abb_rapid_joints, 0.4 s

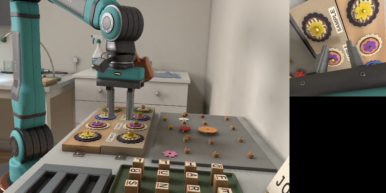R joints 23 -5 114 0 71 -121, 547 -210 70, 0 0 -100, -99 -12 0, 37. Camera 847 -838 264, -34 92 -21, 93 36 3
MoveAbsJ [23.4,-4.7,114.2,0.2,70.7,-120.6], vmax, fine, tool0;
g_MoveTo 37.4;

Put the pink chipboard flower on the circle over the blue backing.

MoveAbsJ [22.6,5.3,103.4,0.0,71.1,-128.2], vmax, fine, tool0;
